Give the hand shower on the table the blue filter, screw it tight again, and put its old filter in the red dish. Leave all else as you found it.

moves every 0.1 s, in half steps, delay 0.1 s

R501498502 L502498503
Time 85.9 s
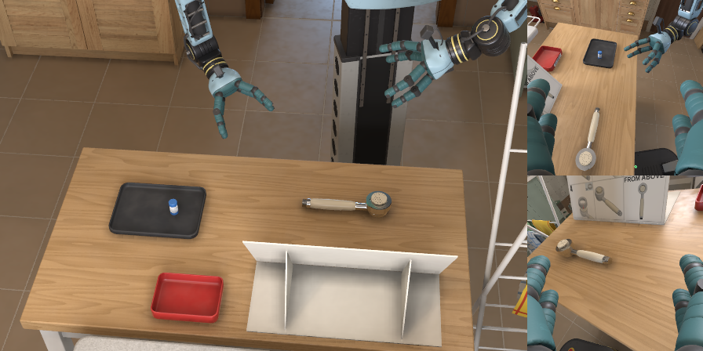C548 R478852616548541423413531462112t519434631i519566631m481566631r481434631e451753651 L559798590412548505500490600112t519566631i519434631m481434631r481566631e654730632

B498495503
B494485509
B489473515
R494502506 B487467517
B488471515
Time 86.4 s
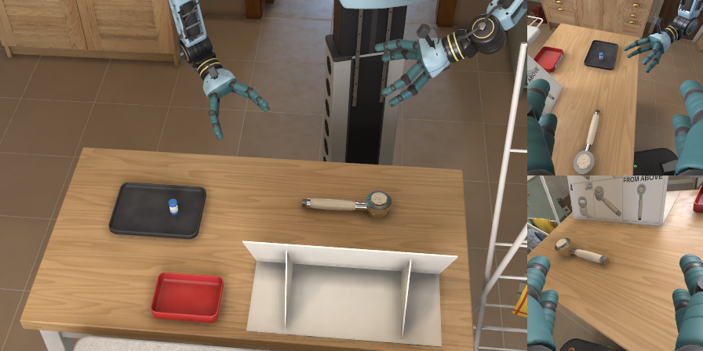C548 R473851615550541424414530459112t519434631i519566631m481566631r481434631e446753649 L556798591412547502497490599112t519566631i519434631m481434631r481566631e650730635

B493483509
hold
hold
L521500498
hold
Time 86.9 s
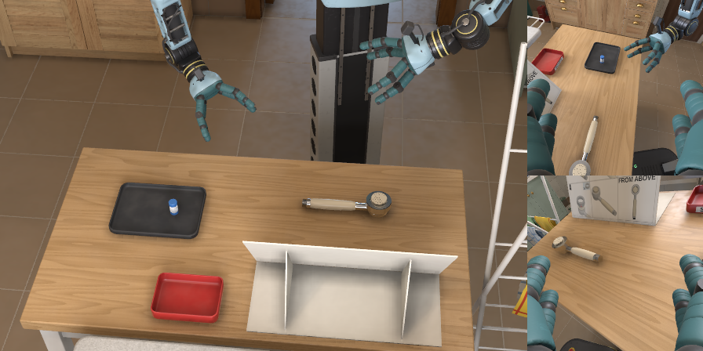C548 R468852615552541425415531457112t519434631i519566631m481566631r481434631e439753647 L551798593412547500495490599112t519566631i519434631m481434631r481566631e643730640

hold
hold
hold
hold
hold
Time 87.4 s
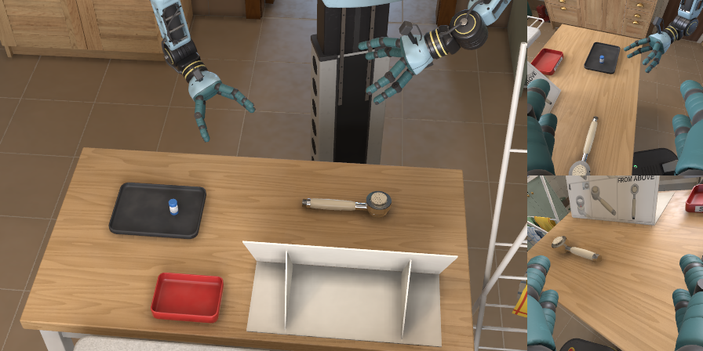C548 R467852615552541425415531457112t519434631i519566631m481566631r481434631e439754647 L549798593412548500495490599112t519566631i519434631m481434631r481566631e643730639

hold
hold
hold
R504498498495494509500t500508500i500492500m500492500r500508500 L498504501490504498500t500492500i500508500m500508500r500492500
R514496493492488520500t500512500i500488500m500488500r500512500 L500508500479510494500t500488500i500512500m500512500r500488500
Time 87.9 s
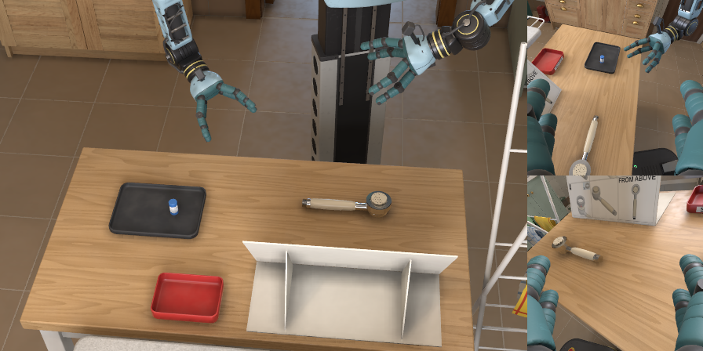C548 R468852615552541425415531457112t519434631i519566631m481566631r481434631e439753647 L550798593412548500495490599112t519566631i519434631m481434631r481566631e643730639

R526494485485478534500t500511500i500489500m500489500r500511500 L501516497465520488500t500488500i500512500m500512500r500488500
R534494479479470548500t500511499i500489499m500489499r500511499 L499522494452530484500t500489500i500511500m500511500r500489500
R538496473474460560500t500511500i500489500m500489500r500511500 L496528493439540481500t500489500i500511500m500511500r500489500
R535500467469452569500t500511500i500489500m500489500r500511500 L494532492429548479500t500489500i500511500m500511500r500489500
R532504462466444572500t500512500i500488500m500488500r500512500 L494534492426554476500t500497500i500505500m500505500r500495500
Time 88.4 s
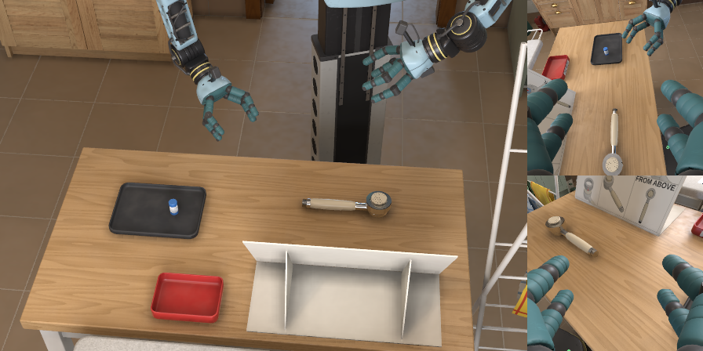C548 R473852611553547429420500440079t519453631i519548631m481548631r481452631e440750647 L550803591417556501513519597080t519547631i519451631m481451631r481549631e640730638

R528508457465440573500t500512500i500489500m500489500r500511500 L496534491425558474500t500486499i500523498m500523498r500477498
R526510454465438573500t500511500i500489500m500489500r500511500 L497534490425560474500t500498500i500503500m500503500r500497500
R525508452464436571500t500505500i500495500m500495500r500505500 L499534489428564475500t500483498i500524497m500524497r500476497
R527504451465434569500t500503500i500495500m500495500r500505500 L499532489430566474500t500504500i500494500m500494500r500506500
R530502452464432567500t500503499i500495499m500495499r500505499 L502530490434568474500
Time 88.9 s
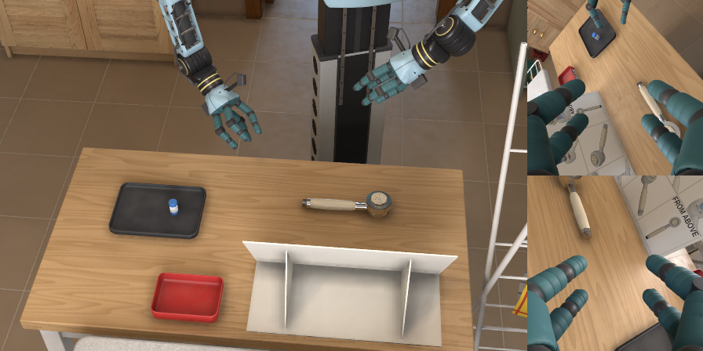C548 R478854601554558439463451421051t519467631i519535631m481535631r481465631e441747647 L549810589428569501554556562047t519533631i519470631m481470631r481530631e635731635

R533498450465430564500t500513497i500480496m500480496r500520496 L504528489436570474500
R536494451466430561500t500505499i500492499m500492499r500508499 L505528491438572475500
R541488451465428560500t500497501i500502501m500502501r500498501 L504526489441574475500
R543484452464426558500 L505526491445576474500
R545482456465424555500i500507501 L506524490447580475500
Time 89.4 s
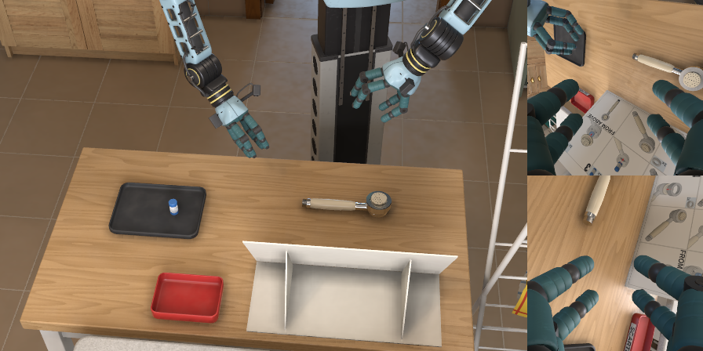C548 R485854591553568450528430434038t519472631i519526631m481526631r481474631e441746647 L549816586441581500581559500065t519541631i519460631m481460631r481540631e628732633

R547478459466422553500i500503500m500503500r500497500 L508522489449582474500
R549474463467420550500 L508520489452584475500
R552470465466418548500 L510520488456584475500
R557468470467416545500 L511518490459584476500
R557466474468414543500 L513516489461586475500
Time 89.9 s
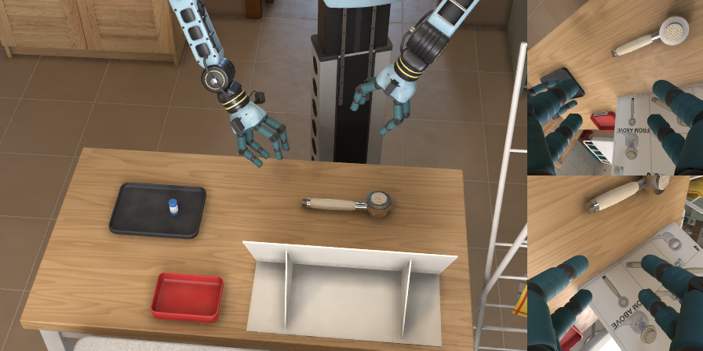C548 R494849583551577462577440481046t519469631i519531631m481531631r481469631e445743640 L551821583457590501570534437066t519541631i519459631m481460631r481540631e623735631

R557462481468412540500 L512514492465588475500
R558460487469412537500 L512514492468590476500
R559460493470410535500 L511512490472590474500e480530486
R556460497471410532500 L513510489474592475500
R555458502471408528500 L514508488479592475500
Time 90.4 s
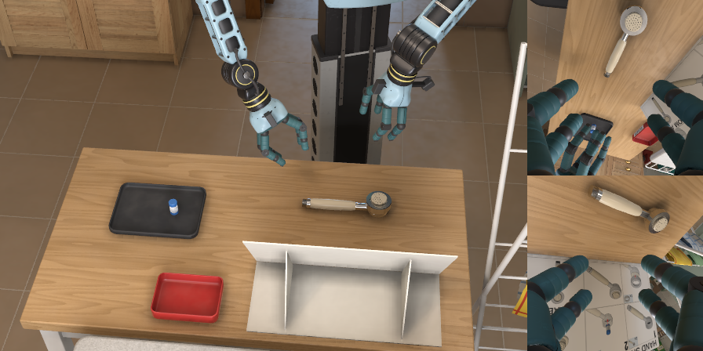C548 R506842579548584475583466544046t519469631i519531631m481531631r481469631e459731629 L553825581474597501521506403066t519541631i519459631m481460631r481540631e618738629

R552458506472408525500e550464489 L513506491481594476500e484538486
R548458512473406522500e530476498 L513504491485592474500e482536486
R545460514475408521500e515484504 L513504491488590475500
R537464515478418518500e504492505 L512502492491580478500
R530470512480430514500e495498504 L510502493496570482500
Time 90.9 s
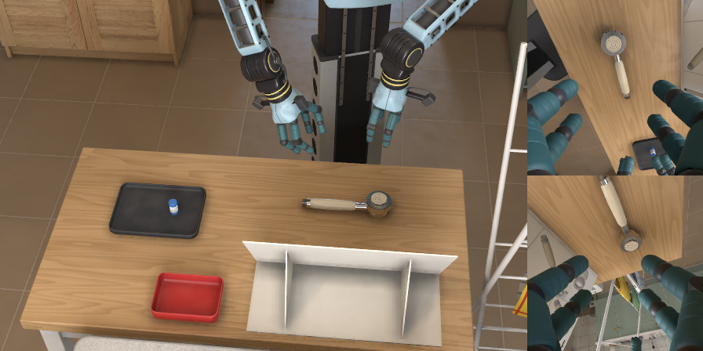C548 R516834581545589489541490590046t519469631i519531631m481531631r481469631e469724627 L556826578492600501458497409066t519541631i519459631m481460631r481540631e615745627

R521478507485448510500e490504503 L509500496497552486500
R515484504489464505500e491508500 L508500498497536490500
R510490502495480503500e492508497 Le498512496
L504498503499508498500
R504498503
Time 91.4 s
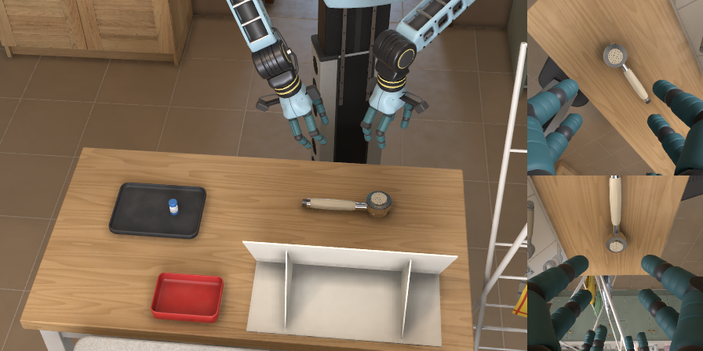C548 R519831581542591495512500599046t519469631i519531631m481531631r481469631e468724628 L557826577500600500432500426066t519541631i519459631m481460631r481540631e612747626

hold
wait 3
R502498504
R503498505 L504498505
hold
R503498505
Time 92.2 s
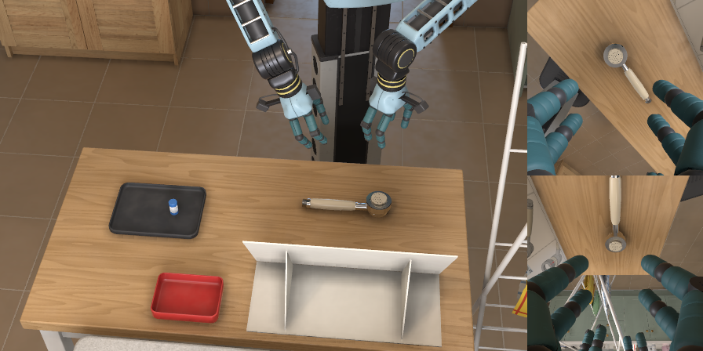C548 R519831582542590495512500599046t519469631i519531631m481531631r481469631e468724628 L558826577500600500432500427066t519541631i519459631m481460631r481540631e613748626

L503498505
hold
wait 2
R502500504 L502502504
R502508504e501514497 L502510504e497514499
R502522504e501526497 L502524504e497528499
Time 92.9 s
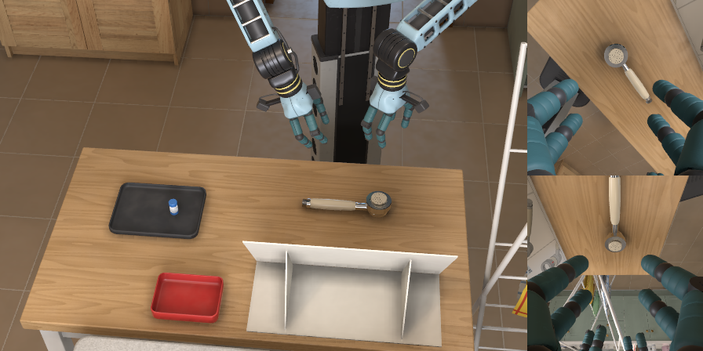C548 R519831582542590495512500599046t519469631i519531631m481531631r481469631e468724628 L558826577500600500432500427066t519541631i519459631m481460631r481540631e613748626

R502538504e501542497 L502538504e497542499
R501552502e502554495 L501552502e497554499
R503564501e502562490 L501564502e496562497
R503562501e500562491 L502562504e497562499
R502558504e499560494 L504558503e499560498
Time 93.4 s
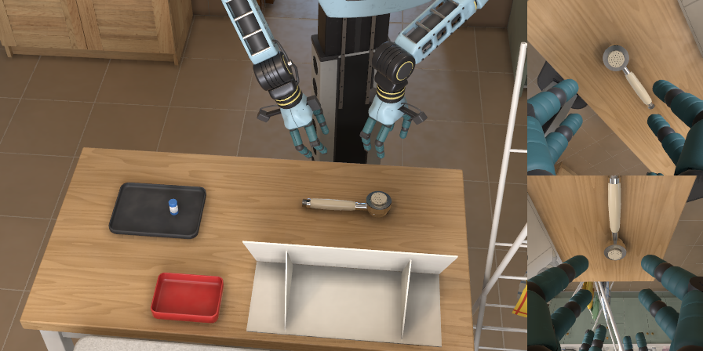C548 R519840582542590495512500599046t519469631i519531631m481531631r481469631e468731627 L558836577500600500432500427066t519541631i519459631m481460631r481540631e613755626

R502550504e499556498 L502552504e500556500
R502550504e501556497 L502552504e497556499
R502552504e501556497 L502552504e497558499
R501552502e501556497 L502552504e497556499
R501552502e501556497 L502552504e497558499
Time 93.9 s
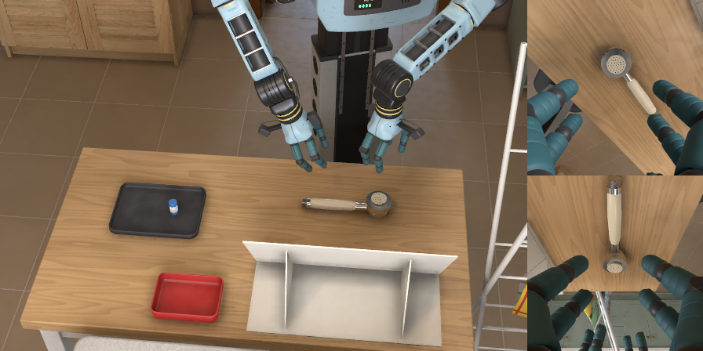C548 R519851582542590495512500599046t519469631i519531631m481531631r481469631e468743627 L558847577500600500432500427066t519541631i519459631m481460631r481540631e613766626

R501552502e501556497 L502554504e497558499
R502554504e501556497 L502554504e499558498
R502552504e501556497 L502552504e497558499
R502550504e500556500 L504550503e498556501
R501554502e499558498 L504554503e497558499
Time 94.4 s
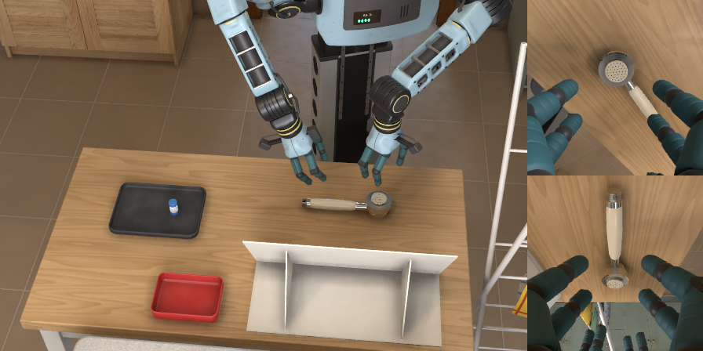C548 R519862582542590495512500599046t519469631i519531631m481531631r481469631e468754627 L558858578500600500432500427066t519541631i519459631m481460631r481540631e613777625

R501554502e499558498 L501554502e497558499
R501552502e501556497 L501552502e497558499
R501544502e501552502 L501544502e498554501
R502534504e501544506 L502534504e501546502
hold
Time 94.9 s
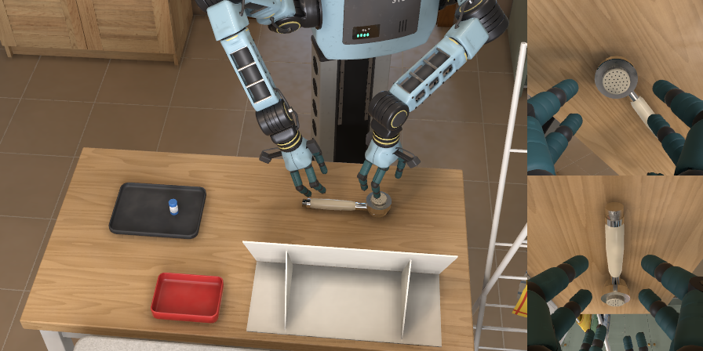C548 R519873582542590495512500599046t519469631i519531631m481531631r481469631e468764627 L558868577500600500432500427066t519541631i519459631m481460631r481540631e613788626

hold
hold
hold
hold
R504508500 L501506502500506500500t500497500i500504500m500504500r500496500
R507516501e499516485 L501512502500514500500t500490500i500515499m500515499r500485499
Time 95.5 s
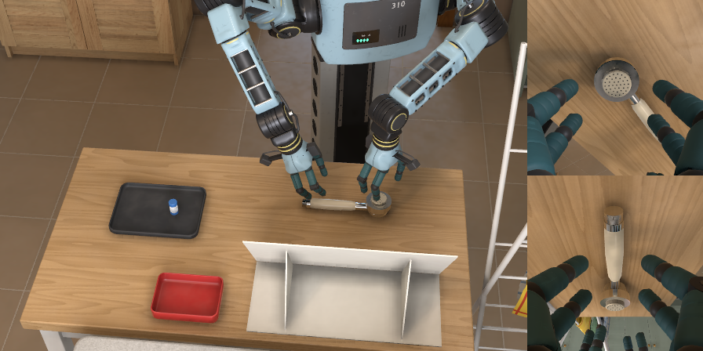C548 R519874582542590495512500599046t519469631i519531631m481531631r481469631e468768628 L558870577500600500432500427065t519541631i519459631m481460631r481540631e613792626

R513526500e497526477 L501520502500524500500t500495500i500507500m500507500r500493500
R516534501e495532471 L501526502500532500500t500501500i500498500m500498500r500502500
R520540499e497538466 L501532502500540500500
R521544498500500500500e500540464 L503536501498546501500
R520542499e504538467 L503538501498548501500i500497500m500497500r500503500
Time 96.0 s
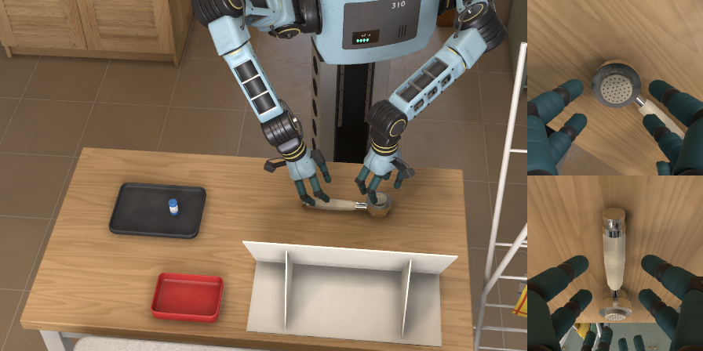C548 R522881581542591495511500599046t519469631i519531631m481531631r481469631e467772624 L558875577500600500419501441059t519538631i519463631m481463631r481537631e613794625

R518536500e506532471 L503538501498548501500
R514528502e505524478 L501536502500546500500
R512522501e506520481 L499534503500546500500
R510518502e505516484 L499532503500542500500
R510514502 L501528502500536500500
